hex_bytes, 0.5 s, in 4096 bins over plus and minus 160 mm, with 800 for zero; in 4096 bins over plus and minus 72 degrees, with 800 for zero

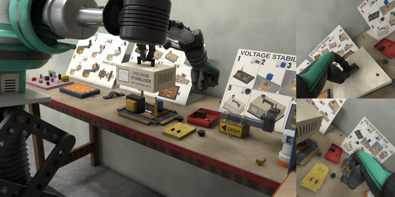R 184 314 1003, 0 100 0, 65 0 76, 4, tips 18 33 107, 18 61 108, 7 43 74, -10 40 66, -21 39 60. L -5 233 1205, -1 100 4, -63 2 -78, 8, tips 15 -36 124, 24 -59 125, 8 -59 126, -9 -34 65, -21 -40 53. Base. Camera 1192, 0 32 95, 100 -1 0

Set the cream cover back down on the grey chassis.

800800800800800800F5380080080080080080080080080080080080080080080088F818B86800800800FFF800800800800800800800800800800800800800800800800800800
